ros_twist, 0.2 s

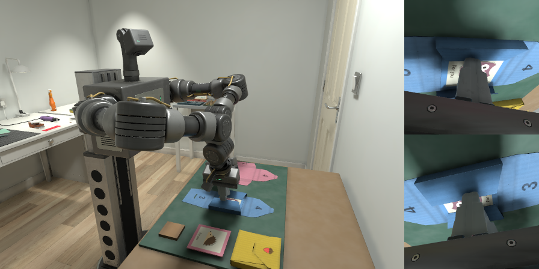R 489 -166 53, 0 30 -95, -100 -1 0, 0. L 485 -104 33, 28 -31 -91, 96 1 29, 0. Base. Camera 673 -869 521, -33 89 -32, 94 34 -1

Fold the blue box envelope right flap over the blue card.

right_twist: {linear: {x: -0.001, y: 0.004, z: -0.060}, angular: {x: 0.00, y: 0.00, z: 0.00}}
right_gripper: {position: 0.000}
left_twist: {linear: {x: 0.000, y: -0.002, z: 0.000}, angular: {x: 0.00, y: 0.00, z: 0.00}}
left_gripper: {position: 0.000}
cmd_vel: {linear: {x: 0.000, y: 0.000}, angular: {z: 0.00}}
